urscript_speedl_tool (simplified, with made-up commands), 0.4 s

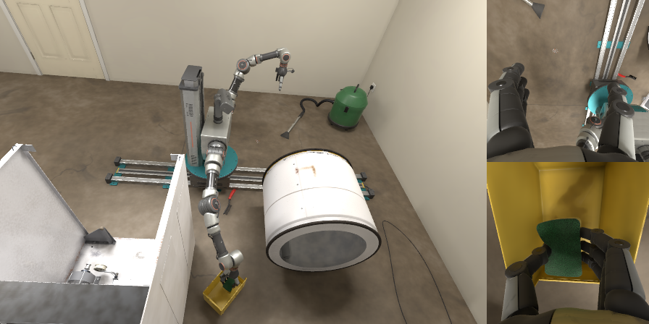R 44 1636 544, -11 96 -26, -82 6 57, 40, tips 0 -33 146, 23 25 147, 0 25 147, -23 25 147. L 378 993 1880, 0 100 0, -7 0 -100, 126, tips 0 76 145, 23 -74 147, 0 -74 147, -23 -74 147. Base. Camera 1725, 6 72 70, 100 -8 0

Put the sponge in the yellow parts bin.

right: speedl(in_tool([-0.030, 0.008, 0.107, 0.00, 0.00, 0.00]), a=5)
right: rq_move(204)
right: set_thumb([0.000, 0.000, 0.000])
right: set_index([0.000, 0.000, 0.000])
right: set_middle([0.000, 0.000, 0.000])
right: set_ring([0.000, 0.000, 0.000])
left: speedl(in_tool([0.000, 0.000, 0.000, 0.00, 0.00, 0.00]), a=5)
left: rq_move(0)
left: set_thumb([0.000, 0.000, 0.000])
left: set_index([0.000, 0.000, 0.000])
left: set_middle([0.000, 0.000, 0.000])
left: set_ring([0.000, 0.000, 0.000])
set_base([0.000, 0.000, 0.000])
